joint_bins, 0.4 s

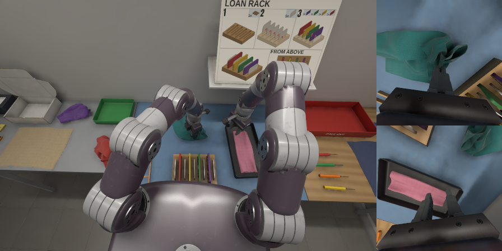R joints 2 46 12 97 1 24 48, 476 -199 943, 1 0 -100, 76 64 1, 34. L joints -22 55 34 60 -1 31 145, 487 15 860, 0 1 -100, -85 -53 -1, 3. Torso joints 813. Base. Head 5 57. Camera 14 5 1676, 54 4 -84, 8 -100 0

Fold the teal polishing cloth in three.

128 128 128 128 128 128 128 93 133 124 130 132 131 126 114 1 128 128 128 128 128 128
